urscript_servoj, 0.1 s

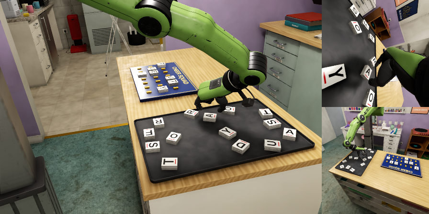R joints -53 55 21 86 0, -15 -637 926, 41 -28 -87, 64 77 5, 30, tips 15 16 124, 15 78 126, 6 44 74, -10 41 66. Torso joints 852. Base. Camera -636 -217 1344, 81 -33 -48, -41 -91 -7
servoj([-0.9254, 0.9537, 0.3695, 1.4950, -0.0071])
rq_move(176)
set_thumb([0.015, 0.016, 0.124])
set_index([0.015, 0.078, 0.126])
set_middle([0.006, 0.044, 0.074])
set_ring([-0.010, 0.041, 0.066])
set_torso([0.852])
set_base([0.000, 0.000, 0.0000])

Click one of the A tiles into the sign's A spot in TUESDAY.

servoj([-0.9256, 0.9355, 0.4051, 1.4242, -0.0274])
rq_move(179)
set_thumb([0.015, 0.018, 0.124])
set_index([0.015, 0.076, 0.126])
